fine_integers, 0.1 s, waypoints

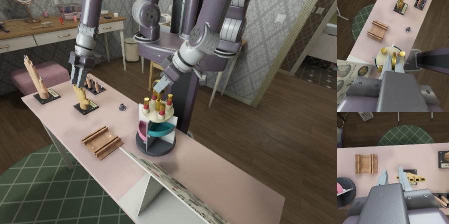R 350 -404 204, 48 -14 -86, -28 -96 0, 31. L 386 -25 295, -9 -52 -85, -98 18 -1, 11. Base. Camera 871 96 618, -74 -12 -66, -24 97 9
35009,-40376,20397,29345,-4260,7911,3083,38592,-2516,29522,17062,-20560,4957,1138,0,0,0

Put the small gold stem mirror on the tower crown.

35057,-40378,20448,29380,-4097,7903,3083,38413,-2519,27652,16957,-20570,4905,0,21,7,6
